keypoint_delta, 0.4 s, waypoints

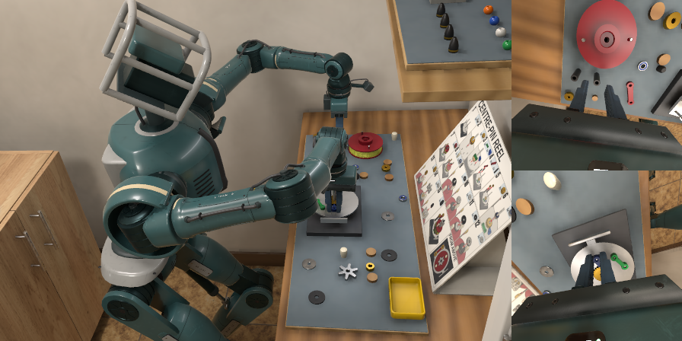R 102 914 1019, 0 100 0, -97 0 22, 13. L 157 889 1336, 0 100 -1, -14 -1 -99, 30. Base. Camera 976, -7 60 79, 99 11 0

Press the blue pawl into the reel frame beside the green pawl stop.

R500502500514499497486499503 L500509500500499500499499500 B500500500
